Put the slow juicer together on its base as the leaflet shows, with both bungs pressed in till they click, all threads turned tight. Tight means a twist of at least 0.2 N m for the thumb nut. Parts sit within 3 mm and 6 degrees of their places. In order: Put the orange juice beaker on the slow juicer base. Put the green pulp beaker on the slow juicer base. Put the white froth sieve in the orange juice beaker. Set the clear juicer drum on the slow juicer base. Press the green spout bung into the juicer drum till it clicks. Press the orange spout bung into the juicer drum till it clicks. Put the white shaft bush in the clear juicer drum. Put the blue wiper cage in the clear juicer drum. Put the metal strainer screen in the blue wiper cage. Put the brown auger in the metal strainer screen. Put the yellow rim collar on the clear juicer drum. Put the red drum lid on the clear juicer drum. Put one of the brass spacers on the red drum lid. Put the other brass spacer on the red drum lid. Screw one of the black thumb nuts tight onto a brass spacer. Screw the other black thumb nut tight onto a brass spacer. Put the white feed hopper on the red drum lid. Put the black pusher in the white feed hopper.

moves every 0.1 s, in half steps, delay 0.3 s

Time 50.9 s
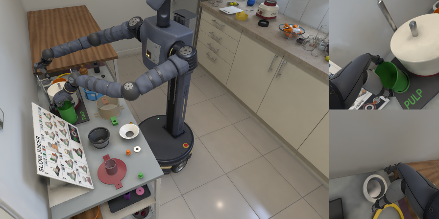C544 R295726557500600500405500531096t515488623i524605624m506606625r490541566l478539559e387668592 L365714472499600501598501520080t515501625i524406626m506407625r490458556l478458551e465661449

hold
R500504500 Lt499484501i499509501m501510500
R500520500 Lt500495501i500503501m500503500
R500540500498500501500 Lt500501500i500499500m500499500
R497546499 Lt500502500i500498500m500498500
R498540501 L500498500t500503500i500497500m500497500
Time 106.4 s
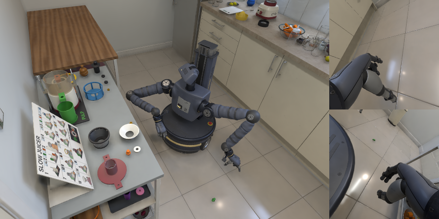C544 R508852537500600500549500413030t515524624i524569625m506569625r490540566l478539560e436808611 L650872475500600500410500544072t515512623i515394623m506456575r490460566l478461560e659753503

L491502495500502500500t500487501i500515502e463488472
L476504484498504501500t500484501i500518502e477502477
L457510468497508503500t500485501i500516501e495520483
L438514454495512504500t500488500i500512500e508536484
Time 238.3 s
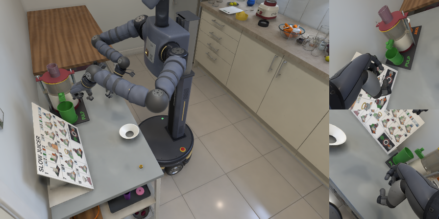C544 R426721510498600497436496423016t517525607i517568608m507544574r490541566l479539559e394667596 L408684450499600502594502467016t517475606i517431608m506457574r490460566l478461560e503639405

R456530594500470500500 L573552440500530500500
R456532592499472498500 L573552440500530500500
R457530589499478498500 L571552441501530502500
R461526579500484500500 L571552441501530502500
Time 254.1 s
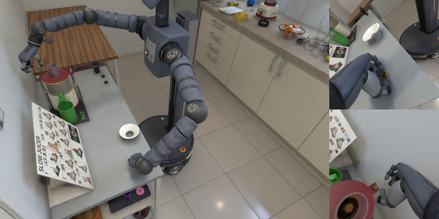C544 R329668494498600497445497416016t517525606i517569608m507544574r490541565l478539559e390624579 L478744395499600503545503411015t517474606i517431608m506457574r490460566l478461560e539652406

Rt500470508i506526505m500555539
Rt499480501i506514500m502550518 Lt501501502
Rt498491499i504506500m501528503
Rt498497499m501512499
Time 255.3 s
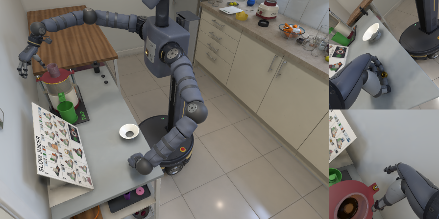C544 R329668493498600497445497416096t515488623i523605625m506606626r490541566l478539559e390624579 L478744395499600503545503411009t517471606i518436608m506457574r490460566l478461560e539652406

Lt500500499i500502499
Lt501492496i502508495m500500498r500500498l501500498
Lt502485492i503514491m500500497r500500497l501500497
Lt502482491i503516490m500500497
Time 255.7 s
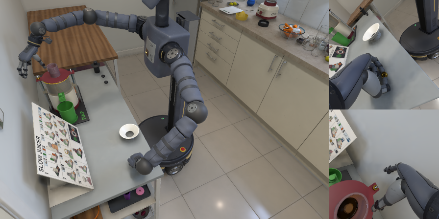C544 R329668493498600497445497416096t515488623i523605625m506606626r490541566l478539559e390624579 L478744395499600503545503411005t517469607i518440608m506457574r490460566l478461560e539652406

Lm500500497r500500497l501500497
L500498500t502482490i503519488m500500497r500500497
L500494500m500500497l500500498
L500488500m500500497r500500497l500500498
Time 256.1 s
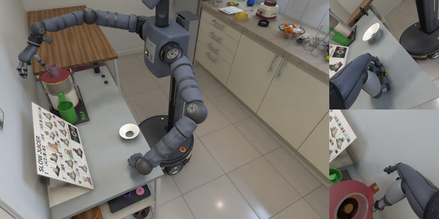C544 R329668493498600497445497416096t515488623i523605625m506606626r490541566l478539559e390624579 L478744395499600503545503411004t518468606i520441608m506457571r490460563l479461557e539652406

L500482500
L500484500m500500497r500500497l500499498
L501490502
Lm500500497r499499498l500499498
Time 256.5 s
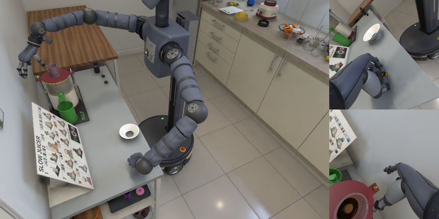C544 R329668493498600497445497416096t515488623i523605625m506606626r490541566l478539559e390624579 L478742395499600503545503411004t518467606i518441608m506457568r491460560l479461554e540651406

L500500500
hold
Lm500499499r500499499l500499499
hold
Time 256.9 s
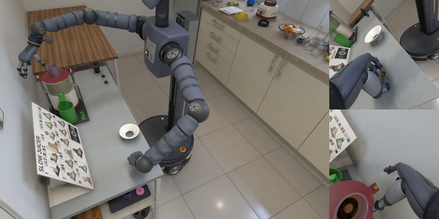C544 R329668493498600497445497416096t515488623i523605625m506606626r490541566l478539559e390624579 L478741395499600503545503411004t518467606i518441608m506457564r490460558l479460552e540650406

hold
Lm500499499r500498499
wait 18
R502498504t500502501i500499501m500499500 L498496501
R502488516500496500500t500514502i500490501m500491500 L490484508
R506478534500490500500t500516502i500488501m500488500 L481468521
R511478563500482500500t500513501i500488500m500489500 L462452539500498500500
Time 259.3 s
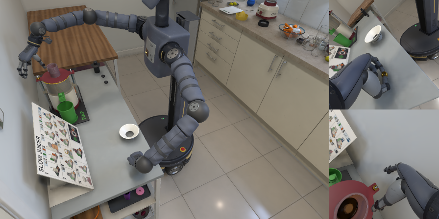C544 R329668494498600497445497416096t515488623i523605625m506606626r490541566l478539559e390624579 L478740395499600503545504411005t518467607i518441608m506455562r490457556l478459551e540650406

R516482586500474500500i500490500m500489500 L444442553500494500500
R524490600500470500500i500490500m500488500e506508593 L437438563500490500500
R529500603500466500500t499501498i500489500m500488500e513512594 L434438566500484500500
R535508596500462500500t500506499i500489500m500488500e516518586 L434442566500480500500
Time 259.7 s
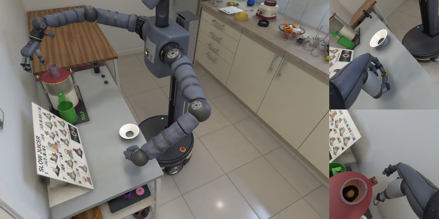C544 R331664506498600497456497410072t516505627i523590626m506593626r490541566l478539559e389624592 L470731403499600503546504411005t518467607i518441608m506455562r490457556l478459551e542648406

R539516590502462499500t500509500i500496500m500495500 L434442566501478502500
R542526582502462499500t500510500i500496500m500495500 L432442567501476502500
R544532575502462499500t500499500m500498500 L435442568500476500500
R545536568501462497500t500507499i500493499m500493498r500500499l501500499 L436440570500474500500
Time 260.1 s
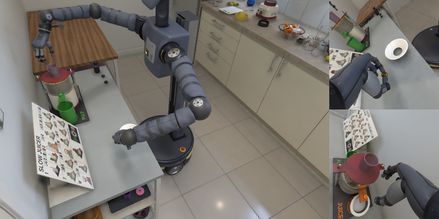C544 R338665527498600497482497402054t515509625i523577626m506579626r490541566l478539559e393628611 L455718417498600503558503419005t518467607i518441608m506455562r490457556l478459551e541646405

R547540563501462497500t500502500i500499500m500498500r500499500l501500500 L437440572500472500500e466490492
R550544557502462499500t500505500e522516543 L438442571503470501500
R551544555502462499500t500507499i500499500m500498500 L438442571503470501500
R550542553502464499500t500502500i500501500m500501500 L439446573500470500500
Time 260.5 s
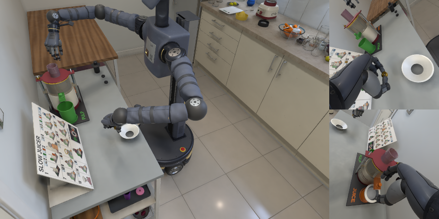C544 R348673543499600497510497401043t515516624i523573625m506574625r490540565l479539559e397634623 L441705432498600502573503431005t518467607i518441608m506455562r490457556l478459551e535645404

R549546551502464499500t500501500 L438446575500470500500
R550548548499462498500 L436448576500468500500
R550546548499462498500 L434452577501468502500e409482505
R551544550502464499500 L435456579501468502500
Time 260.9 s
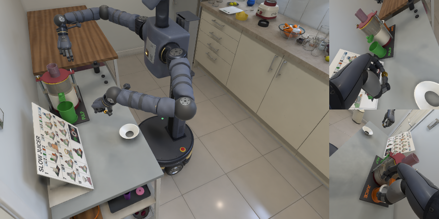C544 R359683555499600498538499407041t515519624i523574625m506575625r490540566l479539559e402638632 L427693448497600502586503449005t518467607i518441608m506455562r490457556l478459551e521644403

R554546553502464499500 L435460579502468499500
R555546555502462499500 L431462580502470499500
R554546558502462499500 L429464579501470502500
R553550560502464499500 L430468581501470502500e387476555
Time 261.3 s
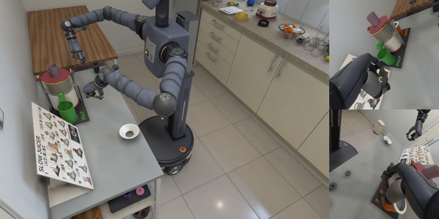C544 R370693566500600498562499422042t515518624i523575626m506575625r490540566l479539559e407641639 L413683465497600501595503471005t518467607i518441608m506455562r490457556l478459551e499640406

R553556560500464500500 L431468580500472500500e392472564
R550566557500464500500 L431472580500474500500e397474575
R544578553502464499500 L429474579498474501500e403474585
R531584539502468499500 L427476580498476501500e411476593
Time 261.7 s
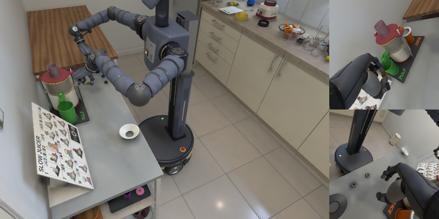C544 R382704579500600499582499442042t515518624i523575626m506575625r490540566l479539559e413643645 L397676482496600501600504492005t518467607i518441608m506455562r490457556l478459551e474635417

R520584527502474499500 L427478580501478502500e421478597
R510568513500482500500 L429482579501480502500
R504546505500488500500 L437488572501482502500
R502522499 L453496554501488502500
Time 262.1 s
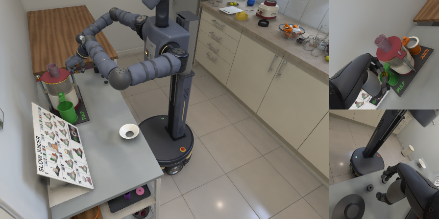C544 R389722588501600500593499463042t515518624i523575626m506575625r490540566l479539559e414646646 L381670500497600500599503511005t518467607i518441608m506455562r490457556l478459551e454630437

L469504535501494502500
R501498497 L486506514
Lt500482490
hold
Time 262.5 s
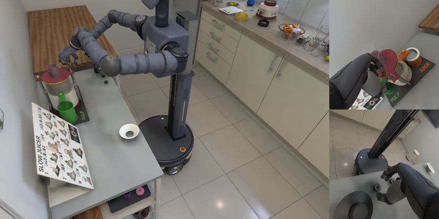C544 R390729589501600500595499469042t515518624i523575626m506575625r490540566l479539559e413648644 L369669512496600499598504520005t518467607i518441608m506455562r490457556l478459551e445629453

hold
L500500500498498501500
hold
L500502500500500500500
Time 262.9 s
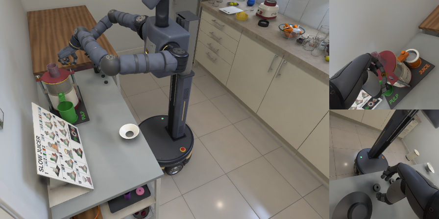C544 R390729589501600500595499468042t515518624i523575626m506575625r490540566l479539559e413648644 L369670513496600500598504520004t517467607i518441609m506455562r490457556l478459551e445629453

L499506498
L499508498
R500500500 L499510498
L499510498
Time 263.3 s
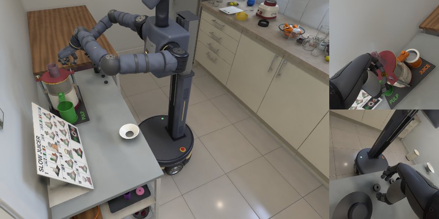C544 R390729589501600500595499468042t515518624i523575626m506575625r490540566l479539559e413648644 L369670513496600499598504521004t517467607i518441609m506455562r490457556l478459551e445630454

L500510500502500499500
L500510500
L500510500
L502508499
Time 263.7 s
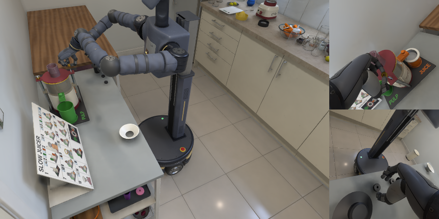C544 R390729589501600500595499468042t515518624i523575626m506575625r490540566l479539559e413648644 L369673512496600499598504521004t517467607i518441609m506455562r490457556l478459551e445631454

L502508499
L500510500
L500508500
L502496499
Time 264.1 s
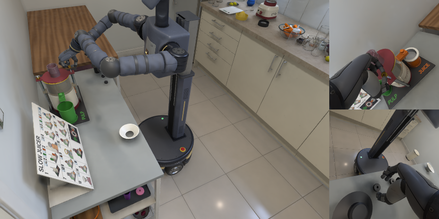C544 R390729589501600500595499468042t515518624i523575626m506575625r490540566l479539559e413648644 L369675512496600500598504521004t517467607i518441609m506455562r490457556l478459551e445632453

L502492499
hold
hold
hold
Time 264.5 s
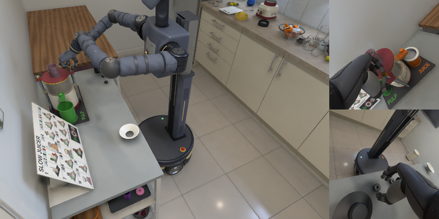C544 R390729589501600500595499468042t515518624i523575626m506575625r490540566l479539559e413648644 L369675512496600500598504521004t517467607i518441609m506455562r490457556l478459551e445632453

hold
L500500500
L499502498503500501500
L499504498504500500500
L499506498504500500500
L499506498505502502500
L499502498505502502500
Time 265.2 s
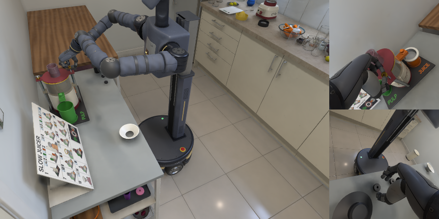C544 R390729589501600500595499468042t515518624i523575626m506575625r490540566l479539559e413648644 L368675512496600501598504521004t517467607i518441609m506455562r490457556l478459551e445633453

hold
L501500497t503482490i505520486
L502502499
L503502501
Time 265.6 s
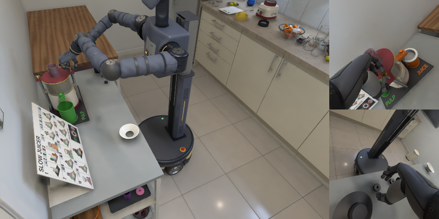C544 R390729589501600500595499468042t515518624i523575626m506575625r490540566l479539559e413648644 L368676512495600505598504520004t517467607i518441609m506455562r490457556l478459551e446635451

L502500504
L499500503
hold
L499502498
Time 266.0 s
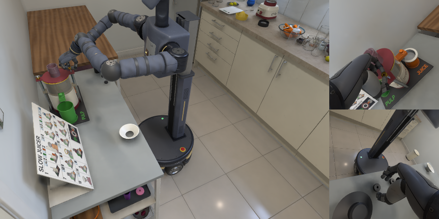C544 R390729589501600500595499468042t515518624i523575626m506575625r490540566l479539559e413648644 L368676512495600505598504520005t517467607i518441608m506455562r490457556l478459551e446635451

L500502496
hold
L502500499
L503502501
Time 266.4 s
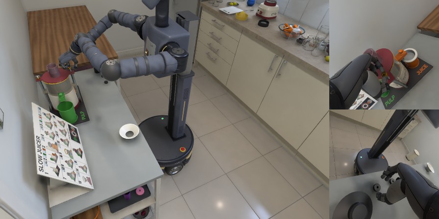C544 R390729589501600500595499468042t515518624i523575626m506575625r490540566l479539559e413648644 L368677512495600505598504520005t517467607i518441608m506455562r490457556l478459551e446635451

hold
L499500503
hold
L500502500
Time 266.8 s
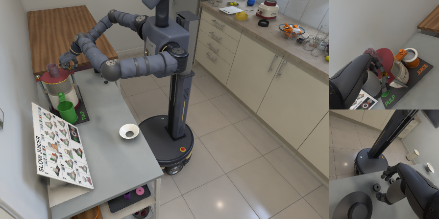C544 R390729589501600500595499468042t515518624i523575626m506575625r490540566l479539559e413648644 L368677512495600505598504520005t517467607i518441608m506455562r490457556l478459551e446635451

hold
L501504497
L502504499
L500506500
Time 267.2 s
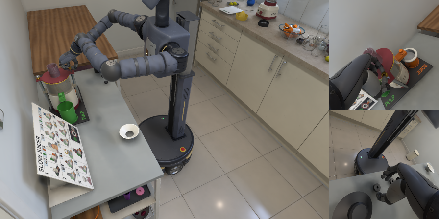C544 R390729589501600500595499468042t515518624i523575626m506575625r490540566l479539559e413648644 L368677512495600505598504520005t517467607i518441608m506455562r490457556l478459551e446635451

L500508500
L500510500
L500510500
L500510500
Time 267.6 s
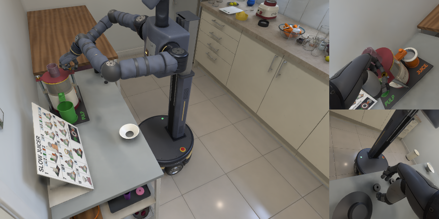C544 R390729589501600500595499468042t515518624i523575626m506575625r490540566l479539559e413648644 L368678512495600505598504520005t517467607i518441608m506455562r490457556l478459551e446636451

L500510500
L500510500
L500508500
hold
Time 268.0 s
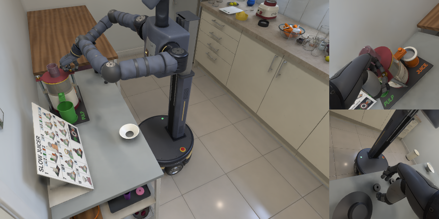C544 R390729589501600500595499468042t515518624i523575626m506575625r490540566l479539559e413648644 L368681512495600504598504520005t517467607i518441608m506455562r490457556l478459551e446637451

hold
hold
hold
R501520497 Lt501490495i502512493
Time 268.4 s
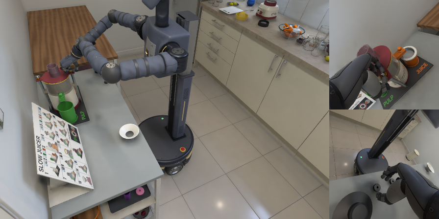C544 R390729589501600500595499468042t515518624i523575626m506575625r490540566l479539559e413648644 L368682512495600505598504520005t517467607i518441608m506455562r490457556l478459551e446638451

R500542496 Lt500499500i500501500
R500548496 Lt500502500i500499500
R499540498 L500498500t500503500i500497500
R502524499 L502486499t500504501i500496500
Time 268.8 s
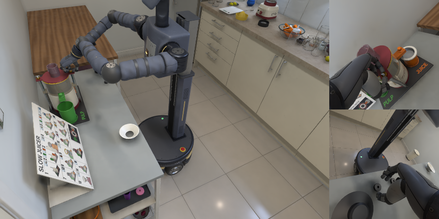C544 R390733588501600500595499468042t515518624i523575626m506575625r490540566l479539559e412650643 L368682512495600505598504520005t517468607i518441609m506455562r490457556l478459551e446638451

R502508499501500502500 L500468500t500507499i499492499m500501502r500501502l500501501
L500450500t500505500m500502507r500502504l500501503e501468502
L502436499m500502508r500501503
R500498500 L502426499m500501507r500501506l501501505
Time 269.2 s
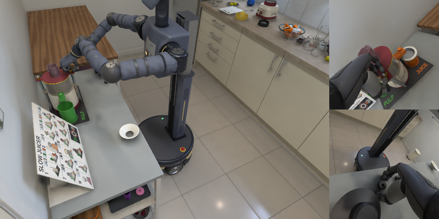C544 R390739588500600500595500468042t515518624i523575626m506575625r490540566l479539559e411652641 L368679512495600505598504520012t517472607i518436609m506455563r490457556l478459551e446637451

L500422500t500499500m500500505r500501505
L500434500m500499504r500500504l500500503
L500454500r500500502l500500502
L500476500r500500502l500500502
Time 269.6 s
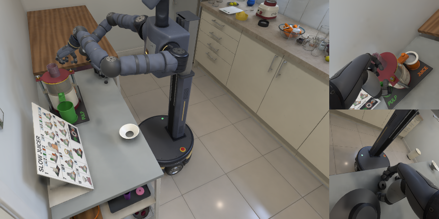C544 R390739588500600500595500468042t515518624i523575626m506575625r490540566l479539559e411652641 L368663512495600505598504520016t517475607i517431608m506457571r490459562l479460556e446628452

hold
hold
Ll501500501
Lr500500501
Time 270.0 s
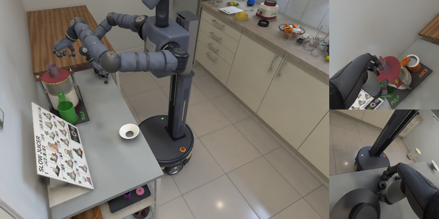C544 R390739588500600500595500468042t515518624i523575626m506575625r490540566l479539559e411652641 L368657512495600505598504520016t517474607i517431608m506456574r490459565l478461559e446625453

hold
Lt500501501i500499502m500500501
Lt500506509i500492511m499499512
Lt500519517i501478517m499488534
Lt499530515i504469513m499459547
Lt501530508i505476506m501445538
Lt499520500m501455517
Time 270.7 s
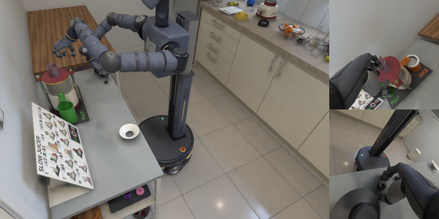C544 R390739588500600500595500468042t515518624i523575626m506575625r490540566l479539559e411652641 L368657512495600505598504520027t518481616i517421619m505456588r490459566l479461560e446625453

Lt498510498i504495499m501472502
Lm501487499
Lm500493500
hold
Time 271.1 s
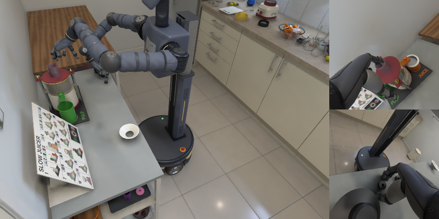C544 R390739588500600500595500468042t515518624i523575626m506575625r490540566l479539559e411652641 L368657512495600505598504520096t517511623i522397625m506401625r490459566l479461560e446625453

hold
hold
hold
hold
hold
